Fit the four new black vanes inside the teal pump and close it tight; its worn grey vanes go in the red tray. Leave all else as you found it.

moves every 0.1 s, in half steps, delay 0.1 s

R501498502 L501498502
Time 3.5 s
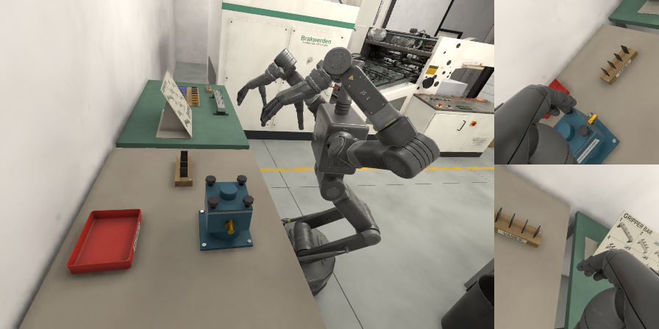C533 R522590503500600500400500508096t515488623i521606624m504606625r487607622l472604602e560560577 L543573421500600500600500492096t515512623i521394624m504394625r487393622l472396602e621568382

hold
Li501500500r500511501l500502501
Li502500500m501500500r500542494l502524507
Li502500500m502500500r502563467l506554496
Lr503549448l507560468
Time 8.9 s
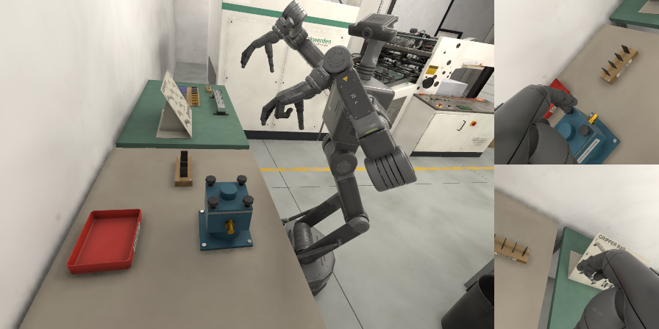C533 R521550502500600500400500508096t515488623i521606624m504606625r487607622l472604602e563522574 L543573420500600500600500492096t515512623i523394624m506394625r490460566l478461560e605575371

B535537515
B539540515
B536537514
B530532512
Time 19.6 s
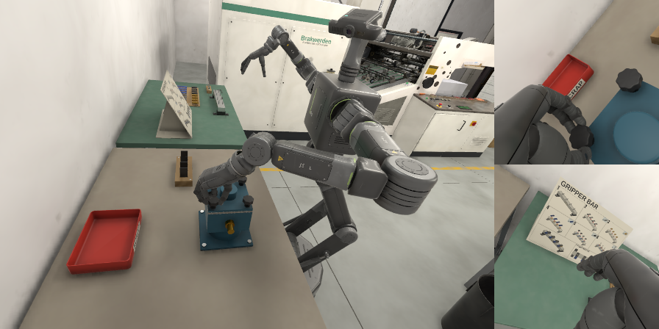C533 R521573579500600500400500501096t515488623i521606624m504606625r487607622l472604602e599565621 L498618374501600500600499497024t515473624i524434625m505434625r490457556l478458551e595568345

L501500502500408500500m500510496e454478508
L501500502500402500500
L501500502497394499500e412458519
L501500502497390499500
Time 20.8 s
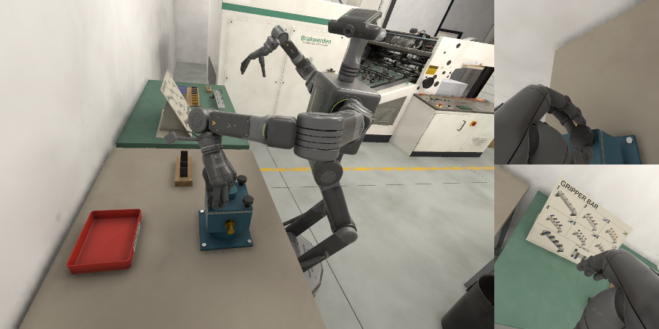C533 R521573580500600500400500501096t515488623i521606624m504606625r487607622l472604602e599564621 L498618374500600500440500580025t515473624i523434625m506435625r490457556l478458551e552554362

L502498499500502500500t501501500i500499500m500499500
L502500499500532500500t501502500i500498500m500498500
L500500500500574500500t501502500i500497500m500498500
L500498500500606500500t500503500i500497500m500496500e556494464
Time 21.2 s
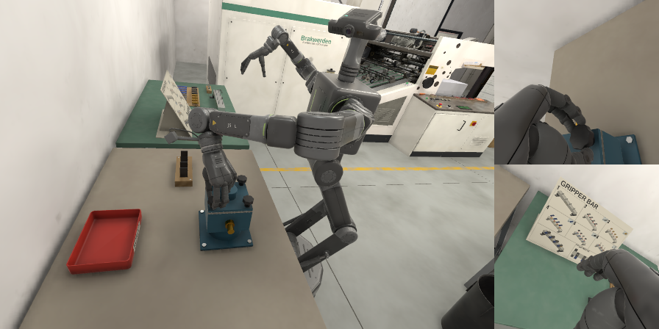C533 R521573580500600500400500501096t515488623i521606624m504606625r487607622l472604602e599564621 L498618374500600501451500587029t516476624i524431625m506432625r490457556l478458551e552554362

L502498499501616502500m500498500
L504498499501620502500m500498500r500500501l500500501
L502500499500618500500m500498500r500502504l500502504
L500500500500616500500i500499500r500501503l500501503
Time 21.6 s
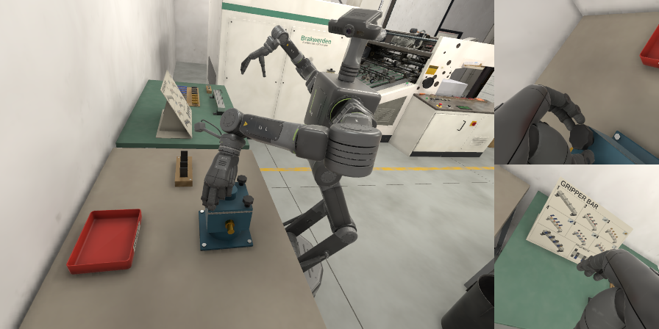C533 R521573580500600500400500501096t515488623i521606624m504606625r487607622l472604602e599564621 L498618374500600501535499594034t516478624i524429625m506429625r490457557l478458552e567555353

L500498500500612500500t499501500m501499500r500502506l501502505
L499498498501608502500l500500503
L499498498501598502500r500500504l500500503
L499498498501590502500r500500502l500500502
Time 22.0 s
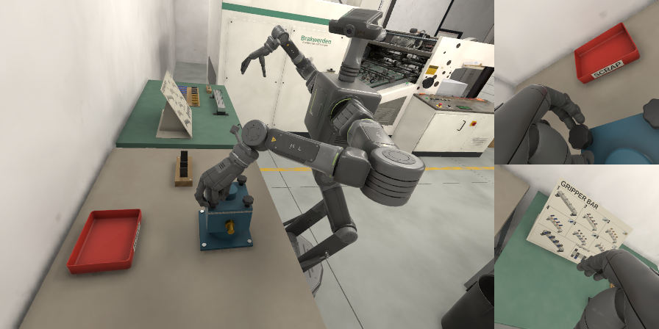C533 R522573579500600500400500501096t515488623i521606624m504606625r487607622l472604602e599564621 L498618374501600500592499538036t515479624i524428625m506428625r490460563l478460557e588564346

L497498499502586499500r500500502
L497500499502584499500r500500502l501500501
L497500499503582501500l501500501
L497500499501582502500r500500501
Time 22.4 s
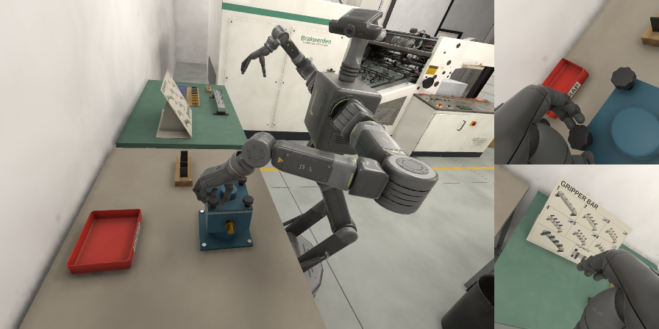C533 R522573580500600500400500501096t515488623i521606624m504606625r487607622l472604602e599564621 L498618374501600500597499475036t515479624i524428625m507428625r490460565l479460559e595567345

L497498499500584500500
L500500500500586500500
L498498501500594500500
L498498501500608500500
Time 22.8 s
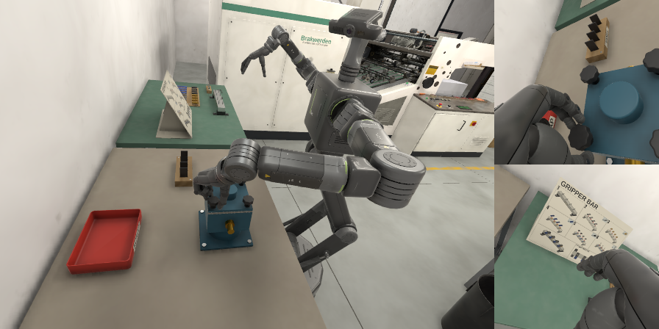C533 R522573579500600500400500501096t515488623i521606624m504606625r487607622l472604602e599564621 L498618374501600500564499423036t515479624i524428625m507428625r490460566l479460559e589565346

L499498503500614500500e396478530
L499500503500618500500
L499498503500620500500
L501500502500618500500t500499500m500501500e402486554
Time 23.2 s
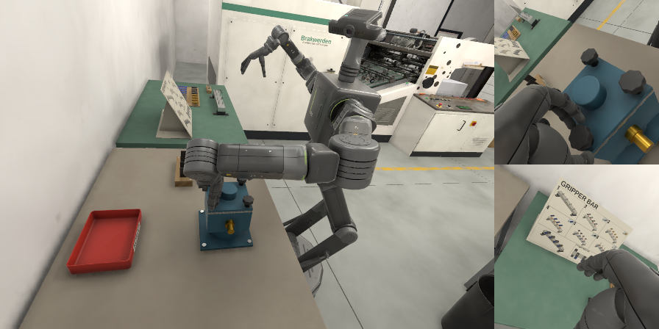C533 R521573579500600500400500501096t515488623i521606624m504606625r487607622l472604602e599565621 L498618374500600500484500401036t515479624i524428625m507428625r490460566l479460559e568561352

L501500502498618501500t500496500i500504500m500505500
L502496499498620501500e432482551
L502498499497586499500t500496500i500504500m500505500
L502498499497538499500t500501500i500504500m500505500
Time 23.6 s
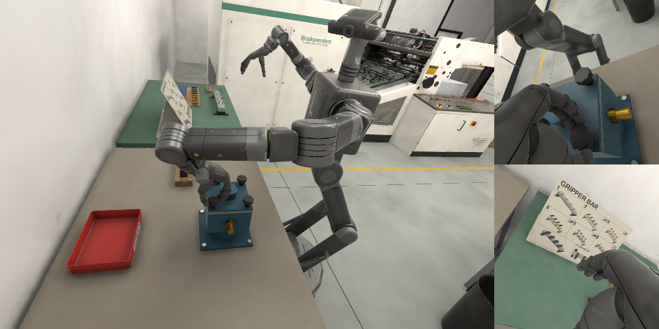C533 R521573580500600500400500501096t515488623i521606624m504606625r487607622l472604602e599565621 L498618374499600501415500447029t515476624i524431625m507432625r490460566l479460559e550559363

Li500504500m500505500
Lt500499500i499500500m499500500
L501498497500498500500t501490498i499503499m500503498r500500499l500500499
L499500498500464500500t501482496i499507498m500506497r500500497l500500497
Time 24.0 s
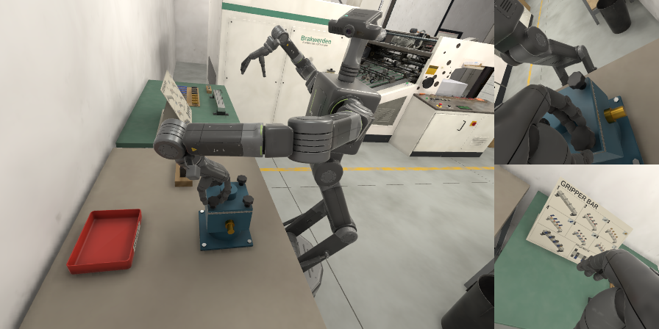C533 R521573580500600500400500501096t515488623i521606624m504606625r487607622l472604602e599564621 L498618375499600500411500454028t515477624i523433625m506435625r490460566l479460559e548558365

L499500498498416501500t502478494i499509497m500509496
L501498497500390500500t502480494i499509497m499509496r500500497l501500498e563504455
L503498497500384500500i499510497m499511496r500500497l501499498
L504498499500380500500l501499498
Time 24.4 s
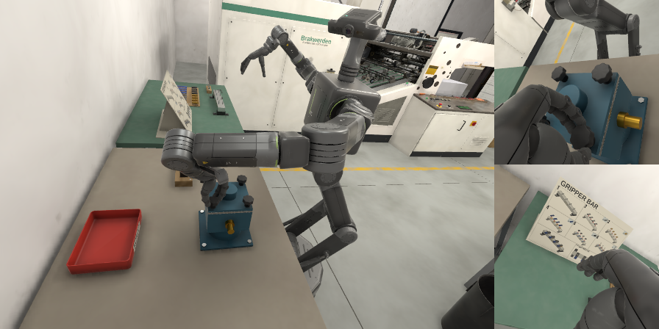C533 R521573580500600500400500501096t515488623i521606624m504606625r487607622l472604602e599564621 L497618374500600499445499417024t514474624i523434625m506436625r490460563l479460556e555559359

L504498499501380502500t504481495r500500497l500500498
L504498499501384502500l500500498
L504498499501388502500r500499497l500500498
L503498501501394502500
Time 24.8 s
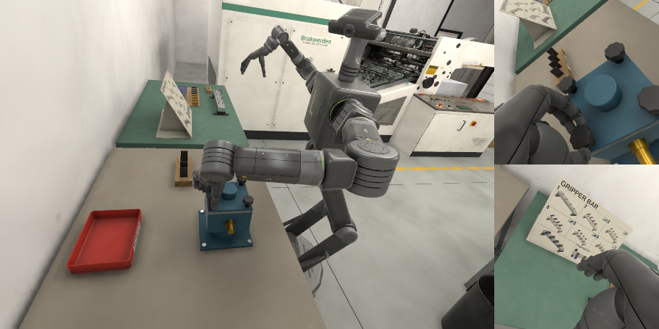C533 R521573580500600500400500501096t515488623i521606624m504606625r487607622l472604602e599564621 L497618374500600499538499408024t513473624i524435625m506436625r490460559l479460553e577562349

L503498501501406502500t505480494r500499498l500499498
L503498501500412500500
L503498501500416500500t506481494i498510497r499499499
L503498503500418500500
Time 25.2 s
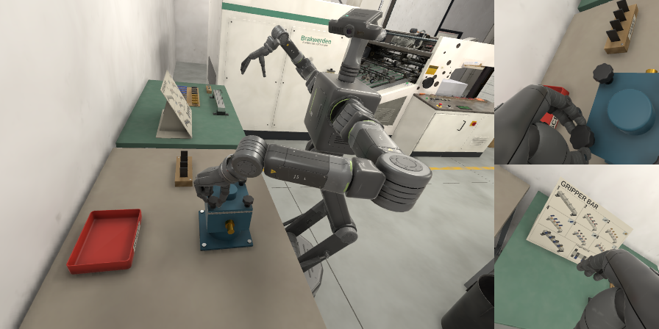C533 R521573579500600500400500501096t515488623i521606624m504606625r487607622l472604602e599564621 L498618374501600500589499454024t514473624i524434625m506435625r491459557l479459551e592566345

L503498503500418500500
L503498503498416501500r500499499
L501498504498414501500
Re498500501 L501498504498410501500e454480506
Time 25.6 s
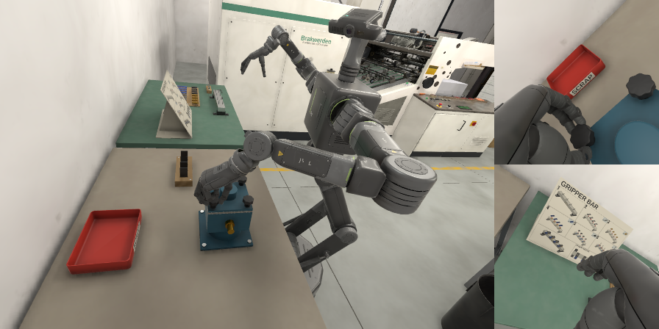C533 R521573579500600500400500501096t515488623i521606624m504606625r487607622l472604602e599564621 L498618374501600500599499514024t515473624i523433625m506436625r490458556l478459551e595567345

L501498504498402501500
L499498504499396498500
L499498504499388498500
L499498504497382499500e387460542
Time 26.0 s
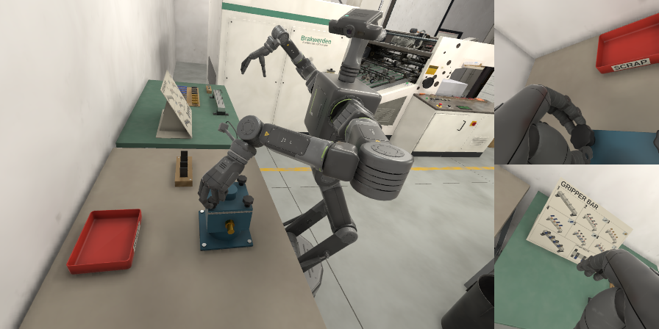C533 R522572579500600500400500501096t515488623i521606624m504606625r487607622l472604602e599565621 L498618374500600502564499577024t516473624i523434625m506436625r490457556l478459551e582562347

L499498503497380499500t502481495i499512497
L499498503499382498500
L498498501499382498500e417490549
L498498501499388498500t502484496i498509498m500507498e428480550
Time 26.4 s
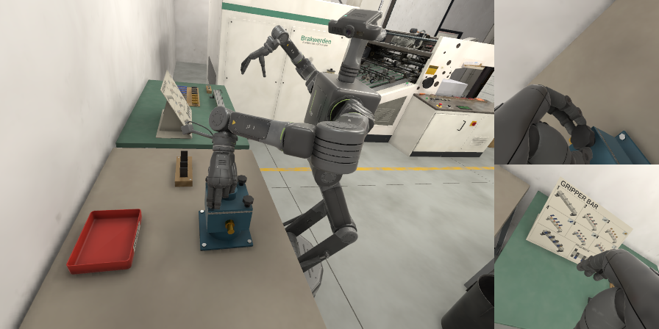C533 R521573580500600500400500501096t515488623i521606624m504606625r487607622l472604602e599565621 L498618374499600501480499598024t515474624i524434625m506436625r490457556l478459551e561556356

L499498503499422498500t501494499i499503499m500503499
L498498501499462498500t501500500i500499500m500499500
L498500501499492498500t501501500i500499500
L500500500500512500500t501502500i500498500m500499500
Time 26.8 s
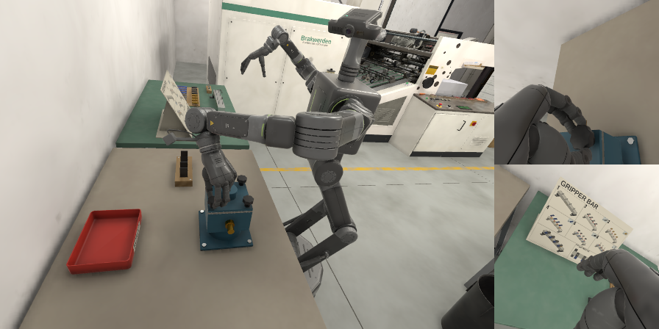C533 R521573580500600500400500501096t515488623i521606624m504606625r487607622l472604602e599564621 L498618374500600501437500578026t514475624i524433625m506434625r490457556l478459551e551554363

L500500500500552500500t501502500i500498500m500499500
L500498500500592500500t501504500i500496500m500495500r500500501l500500501e547492469
L500498500500614500500t500503500i500496500m500494500r500500503l500500503
L502498499500620500500i500498500m501494500r500501503l500501503
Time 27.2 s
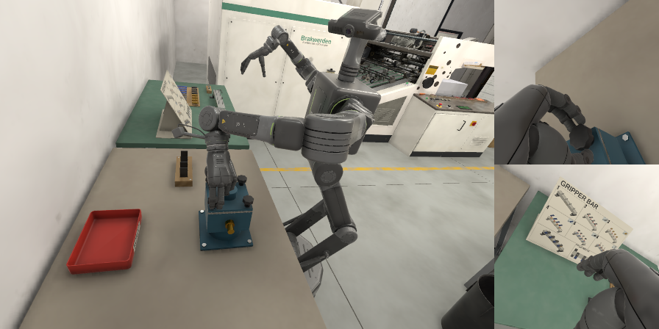C533 R521573580500600500400500501096t515488623i521606624m504606625r487607622l472604602e599564621 L498618374500600501480500598033t515478624i524429625m506430625r490457557l478459552e556554360

L504500499500620500500i500499500m501498500r500502506l501502505
L502500499501618502500r500502505l500501503e607530454
L499498498501614502500r500500504l500500503
L500498500500610500500r500500502l500500502
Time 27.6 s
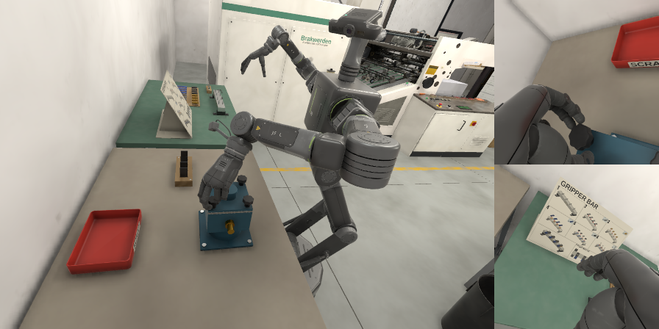C533 R521573580500600500400500501096t515488623i521606624m504606625r487607622l472604602e599564621 L498618374501600500564499577037t515479624i524428625m507427625r490460563l478460557e575558350

L500498500500602500500r500500502
L499498498503592501500l500500501
L499500496503588501500r500500501l501500501
L497500497500584500500
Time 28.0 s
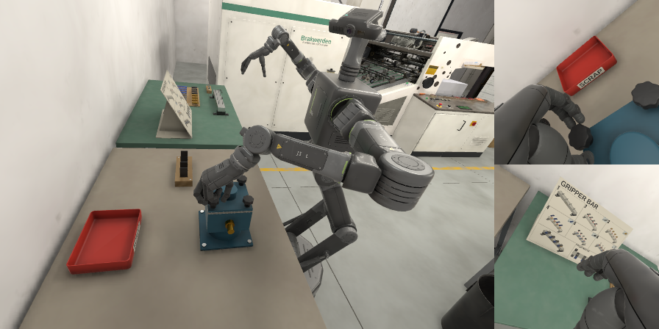C533 R522573579500600500400500501096t515488623i521606624m504606625r487607622l472604602e599564621 L498618375501600500598499522037t515479624i524428625m507427625r490459565l478460558e593566345

L497498499500582500500
L498500501502582499500l500501501
L497498499503584501500
L497498499501584502500
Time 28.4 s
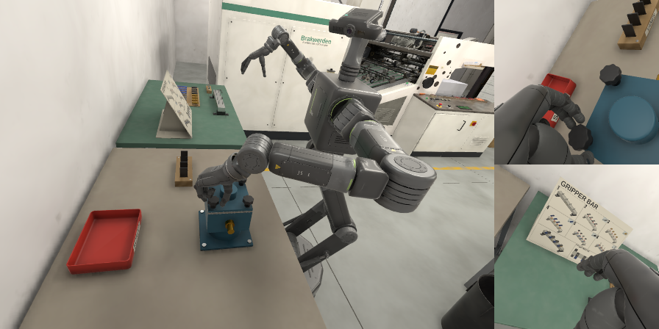C533 R522573579500600500400500501096t515488623i521606624m504606625r487607622l472604602e599564621 L498618374501600500589499454037t515479624i524428625m507427625r490459566l479461559e594567345

L500500500500590500500
L501500502500600500500
L499498503500610500500
L497498503500616500500
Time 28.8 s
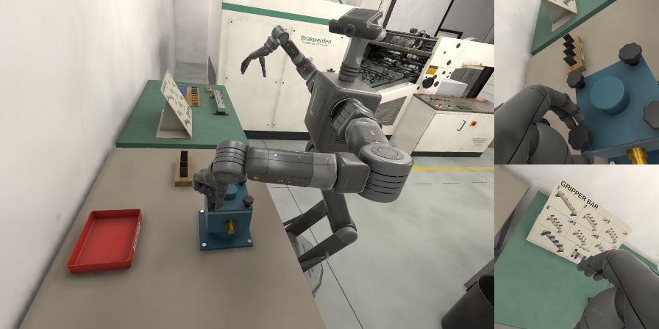C533 R522573579500600500400500501096t515488623i521606624m504606625r487607622l472604602e599564621 L498618374500600500538499407037t515479624i524428625m507427625r490459566l479461560e582563347

L497500503500618500500
L499500503500620500500e399488553
L501498502498620501500t500496500i500504500m500504500e409480556
L502496499497618499500t500495500i500505500m500505500
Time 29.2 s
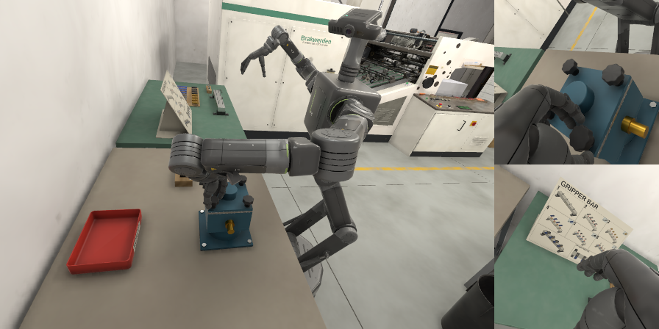C533 R521573579500600500400500501096t515488623i521606624m504606625r487607622l472604602e599565621 L498618374499600501452500412037t515479624i524428625m507427625r490459566l479461560e560561356

L502496499497604499500i500505500m500505500
L502500499497560499500t500499500i500505500m500505500e470490524
L501500497497520499500t500501500i500505500m500505500
L503498497i500501500m500505500
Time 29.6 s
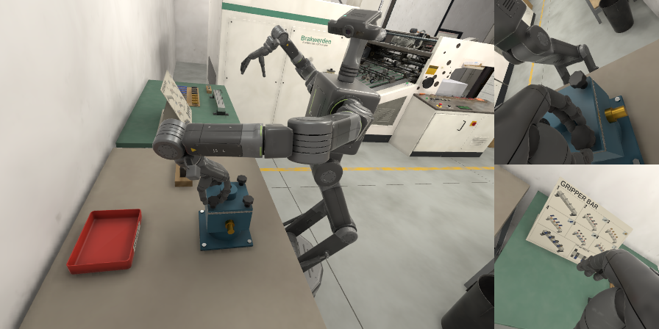C533 R521573580500600500400500501096t515488623i521606624m504606625r487607622l472604602e599565621 L498618375500600500411500454028t515476624i524433626m507434625r490459566l479461560e548558364

Lt500498499i500502499m500501499
Lt501489498i499506498m500504498r500500499l500499499
L499500498500486500500t501483496i499508498m499506497r500500497l501500497
L499500498500442500500l501500497
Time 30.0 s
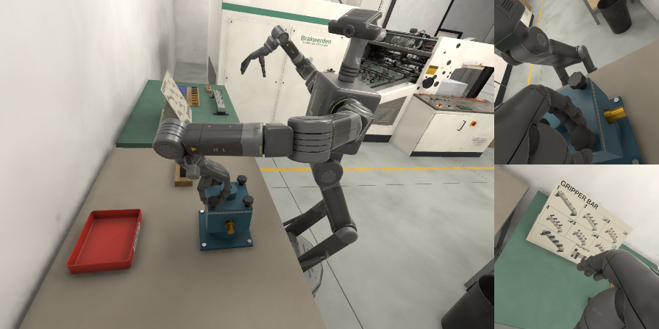C533 R521573580500600500400500501096t515488623i521606624m504606625r487607622l472604602e599565621 L498618374500600500412500453025t515475624i524435625m506436625r490459565l479461559e548558365

L501498497500400500500i499508498m500507497r500500497l501499497
L501498497501384502500t502484496i498509497m500508497r500500497l501500497e578504448
L504498499501380502500t503482495i498510497m500509496l500500498
L504498499500380500500t504480495i498511497m499510496r500500497l500500498
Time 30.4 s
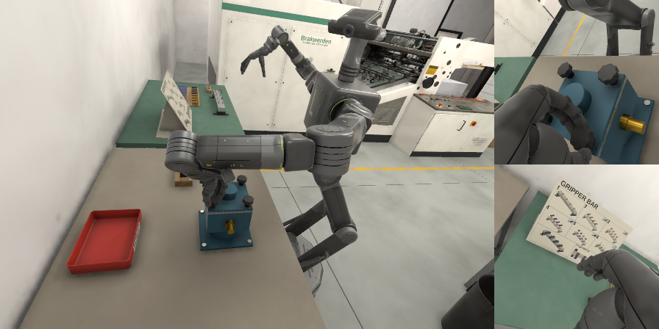C533 R521573580500600500400500501096t515488623i521606624m504606625r487607622l472604602e599565621 L498618374500600499464499407024t514474624i524435625m506436625r490460561l479461555e558559358

L502498499500384500500t504480494l500500498
L502498499500386500500m500510496r500499497l500499498
L502500499501392502500l500499498
L503498501501400502500
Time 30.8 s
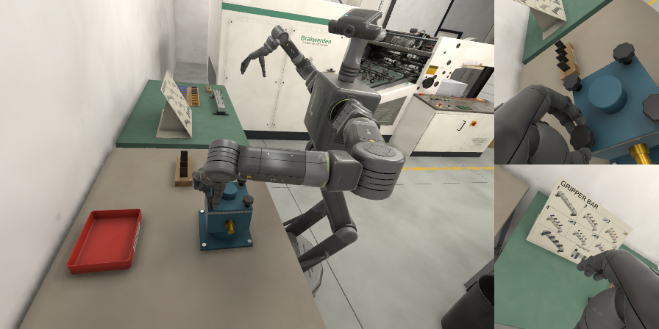C533 R521573580500600500400500501096t515488623i521606624m504606625r487607622l472604602e599565621 L497618374501600499547499412024t514473624i524435625m506436625r490459558l479460553e579563348

L504498501501410502500t504480494r499499499l500499499
L503500501500416500500
L503498503498416501500
L503498503498418501500t505481495r500499499l500499499
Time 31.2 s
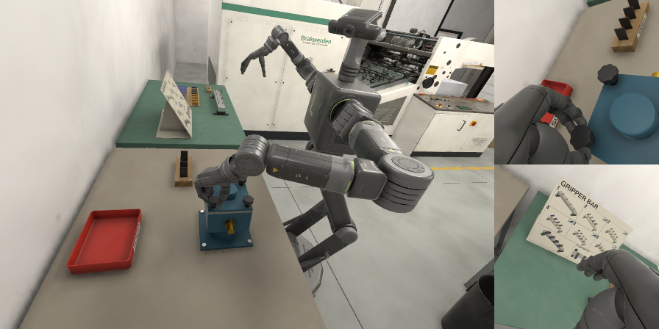C533 R521573579500600500400500501096t515488623i521606624m504606625r487607622l472604602e599565621 L498618374501600500592499461024t514473624i524435625m506435625r490458557l478459551e593567345

L503500503500418500500
L503500503500414500500
L501500504497412499500
Re499500498 L501500504497406499500e442474508
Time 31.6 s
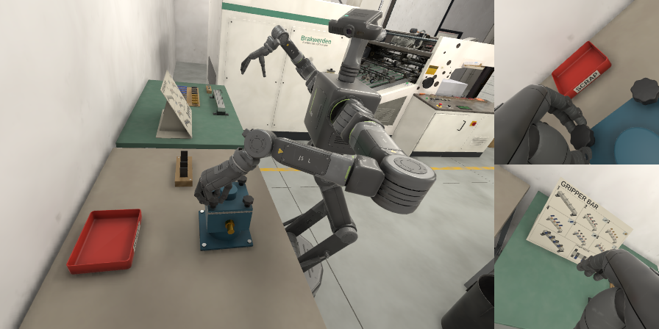C533 R521573579500600500400500501096t515488623i521606624m504606625r487607622l472604602e599565621 L498618374500600501597500522024t515473624i524434626m506435625r490457556l478458551e594567345

L501500504497400499500
L501498504497392499500
L499500504499386498500e390458537
L499500503499382498500
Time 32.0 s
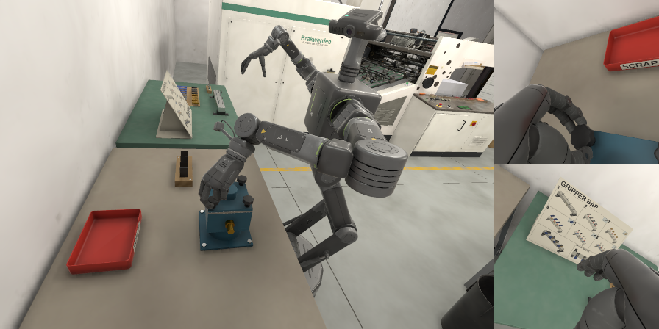C533 R521573579500600500400500501096t515488623i521606624m504606625r487607622l472604602e599565621 L498618374500600501555499584024t516473624i524434626m506435625r490457556l478458551e579561348

L499498503497382499500
L499498503497380497500
L499500503499382496500e422480552
L499500503499400498500t501489497i499507498m500505498
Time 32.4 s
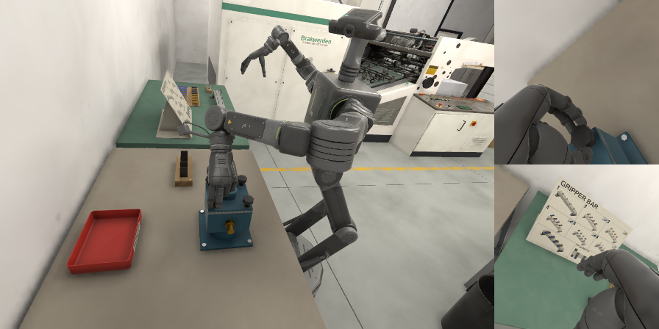C533 R521573580500600500400500501096t515488623i521606624m504606625r487607622l472604602e599565621 L498618374500600501470499595024t515474624i524434626m506436625r490457556l478458551e559556357

L498498501500442500500t500499500i500501500m500501500e470488524
L498498501500480500500t500501500i500499500m500499500
L500498500500502500500t501502500i500498500m500499500e495488506
L500500500499530498500t501502500i500498500m500499500e510484497
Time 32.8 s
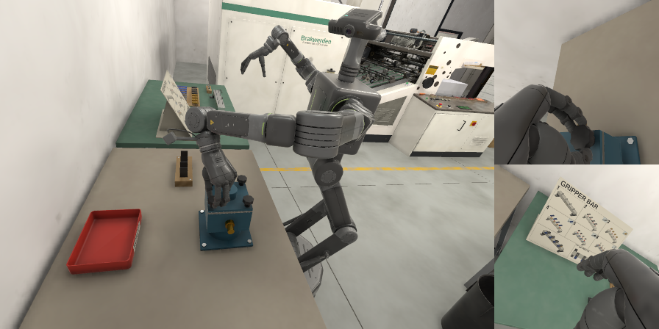C533 R521573580500600500400500501096t515488623i521606624m504606625r487607622l472604602e599565621 L498618374499600500437499578027t514475624i524433626m506434625r490457556l478458551e551553363

L500500500500574500500t501502500i500498500m500498500
L500500500500606500500t500503500i499495500m500494500r500502502l500501501
L502498499500618500500m500494499r500502506l501502505
L501498497500620500500r500500505l500502504
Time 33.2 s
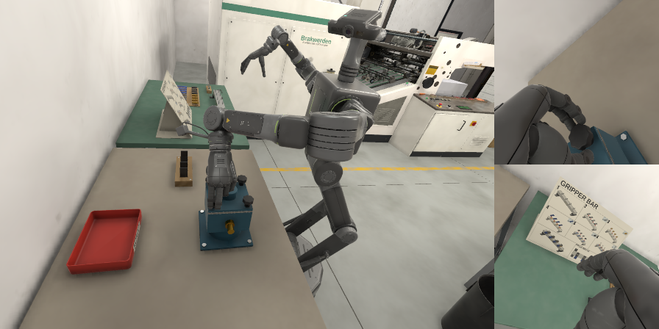C533 R521573580500600500400500501096t515488623i521606624m504606625r487607622l472604602e599565621 L498618374500600501491499600034t515478624i524429626m506429625r490459557l478459551e558552359

L501498497500618500500m500499500r500500503l501501506
L502498499500614500500r500500502
L500498500500612500500r500500502l501501504
L500500500501606502500r500500502l500500502
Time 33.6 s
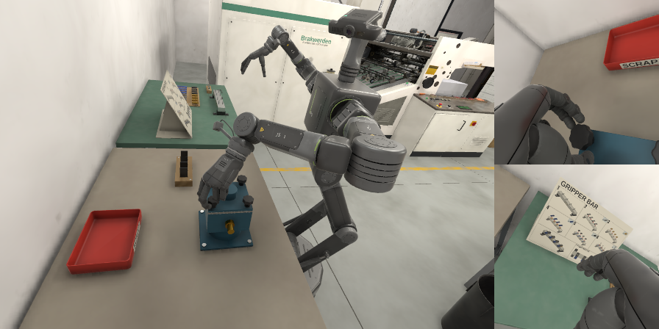C533 R521573580500600500400500501096t515488623i521606624m504606625r487607622l472604602e599565621 L498618374501600500571499570037t515479624i523427626m506427625r490459562l479460558e578559349

L500500500501598502500r500500502l500500501
L499500498500590500500r500500502
L497500499502586499500
L497500499502582499500r500501501
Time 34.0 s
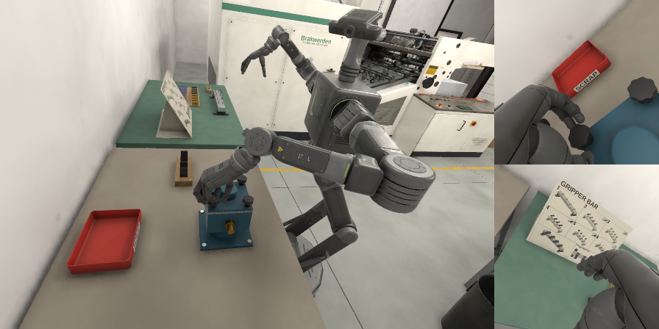C533 R522573579500600500400500501096t515488623i521606624m504606625r487607622l472604602e599565621 L498618374501600499600499506037t515479624i523427626m506427625r490459565l478461559e594567345

L497498499503582501500r500501501
L497498499501582502500
L497498499500584500500
L500500500500586500500
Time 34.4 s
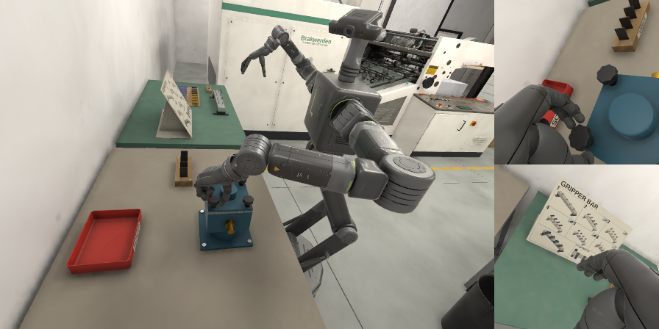C533 R522573579500600500400500501096t515488623i521606624m504606625r487607622l472604602e599565621 L498617374500600500585500447037t515479624i523427626m506427625r490460566l479461559e594567345

L500500500500594500500
L498498501500602500500
L497498503500610500500
L499500503500616500500
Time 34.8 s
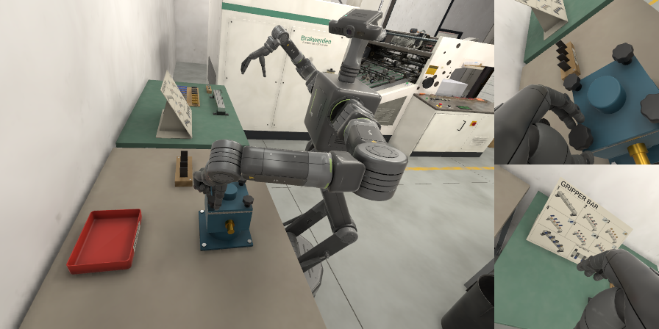C533 R522573579500600500400500501096t515488623i521606624m504606625r487607622l472604602e599565621 L498618374500600499529499404037t515479624i523427626m506427625r490460566l479461559e580563348

L499500503500618500500e394484548
L501498502500620500500i500502499
L501498502498618501500t500495500i500506499m500505500e412482555
L503500501497620499500i500505500
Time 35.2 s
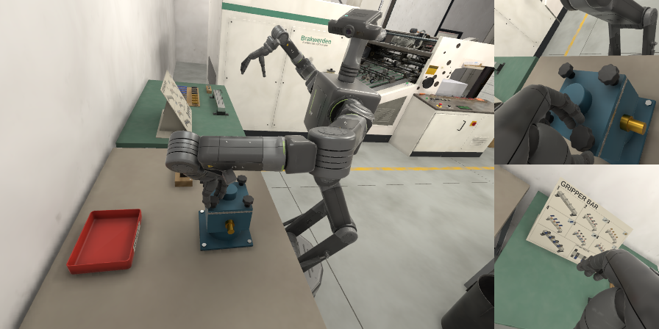C533 R521573579500600500400500501096t515488623i521606624m504606625r487607622l472604602e599565621 L498618374499600501445500416036t515479624i523428625m506427625r490460566l479461559e558560357

L502496499497588499500i500504500m500505500
L501498497497542499500t500501500i500504500m500505500
Li500505500m500505500
Li500499500m500505500
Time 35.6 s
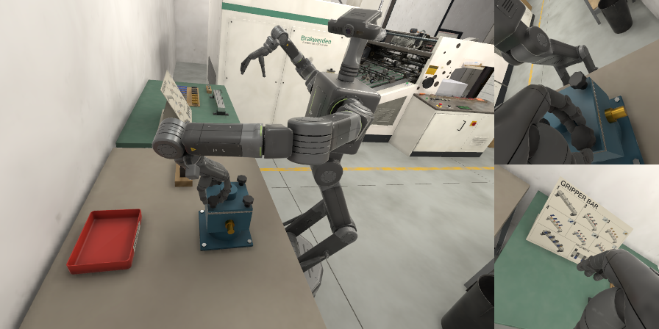C533 R521573580500600500400500501096t515488623i521606624m504606625r487607622l472604602e599564621 L498617374500600501411500454028t515476624i524433625m506434625r490460566l479461559e548558364

L501500497t500494499i500502499m500502499
L499500498500470500500t501486497i499505498m500505497r500499498l500500498
L499500498500422500500t502479495i499509498m500508496r500500497e533504473
L501500497500390500500t502486497i499507499m500506498r500500497l501500497
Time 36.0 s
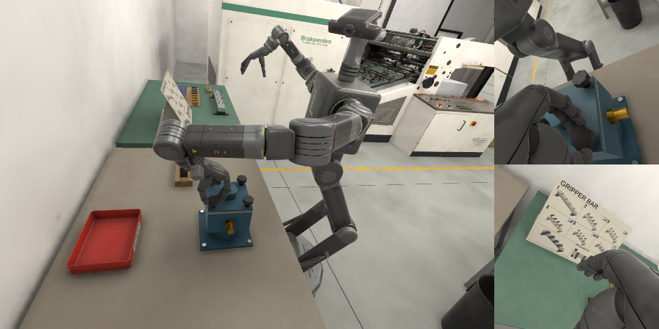C533 R521573580500600500400500501096t515488623i521606624m504606625r487607622l472604602e599564621 L498618374500600500420500440025t515474624i524434625m506435625r490460565l478461558e549559364

L504498499500382500500t502485496i499508498m499507497r500500497e580502448
L504500499501380502500t502483495i499509497m499509496r500500497l501499498
L504500499501380502500t503481494i498510497r500500497l501499498
L502498499500384500500r500500497l500500498
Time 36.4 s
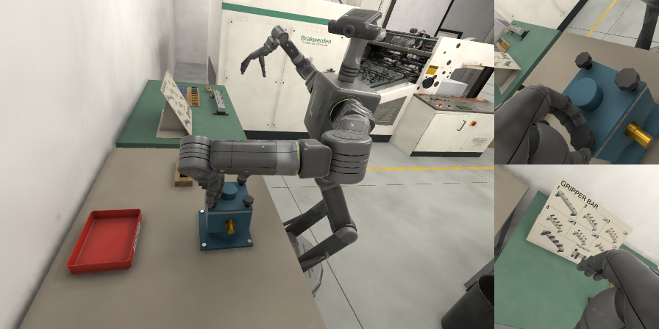C533 R521573580500600500400500501096t515488623i521606624m504606625r487607622l472604602e599565621 L498618374500600499495499400024t513474624i524435625m506436624r490460561l479460555e565560354

L502500499500388500500t505481495l500500498
L502498499501394502500r500499497l500500498
L503498501501404502500
L503500501501412502500l500499498
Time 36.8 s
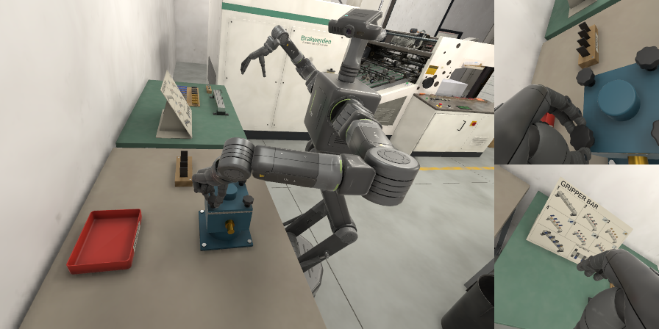C533 R521573580500600500400500501096t515488623i521606624m504606625r487607622l472604602e599565621 L498617374501600500568499427024t514473624i523434625m506435624r490459558l479460553e586564346

L503500501498416501500
L503498501498418501500t505481495r499499499
L503500503498418501500
L501500504498418501500
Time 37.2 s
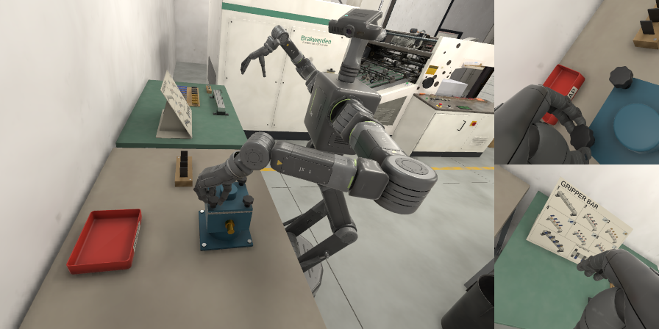C533 R521573579500600500400500501096t515488623i521606624m504606625r487607622l472604602e599565621 L498617374501600500598499482023t514473624i523434625m506435625r490458556l478459551e595567345

L501500504500414500500m500510497r500498499l500499500
L501500504500412500500
Re500500500 L501500502497404499500e434470510
L501500502497396499500
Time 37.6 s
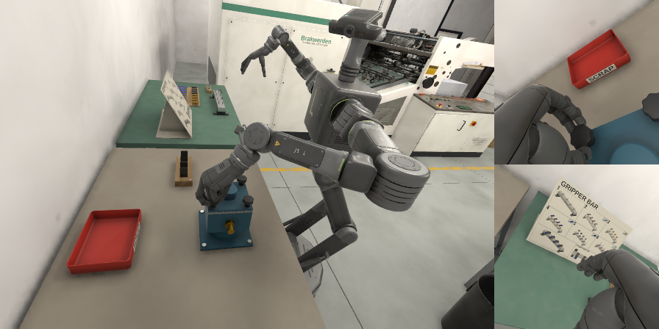C533 R521573579500600500400500501096t515488623i521606624m504606625r487607622l472604602e599565621 L498617374500600501589499545023t514472624i523434625m506435625r490457556l478458551e591566346

L499500503497388499500
L499500503499384498500e391464539
L499500503499382498500
L499500503497380499500e402480550
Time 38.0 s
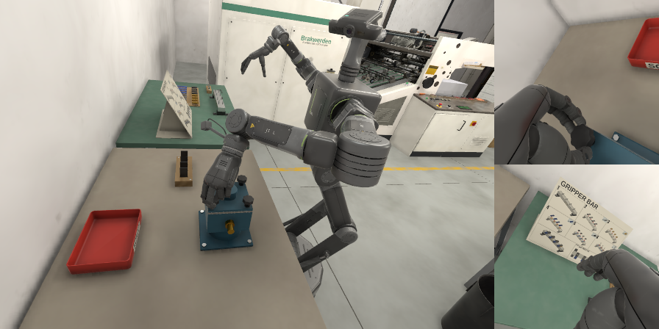C533 R521573580500600500400500501096t515488623i521606624m504606625r487607622l472604602e599565621 L498617374499600502527499596024t515473624i523434625m506436625r490457556l478458551e571559351

L499500503499380496500e412482553
L498500501499386496500e430478549
L500496500499420498500e456480535
L500494500500468500500e481478519
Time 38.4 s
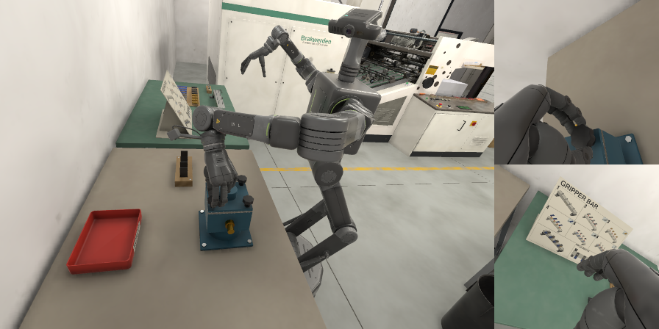C533 R521573580500600500400500501096t515488623i521606624m504606625r487607622l472604602e599565621 L498617374500600500446499584024t516473624i523434625m506436625r490457556l478458551e553554361

L500486500500494500500
L500476500
L500474500t501481494i499511496m500508497
L500474500
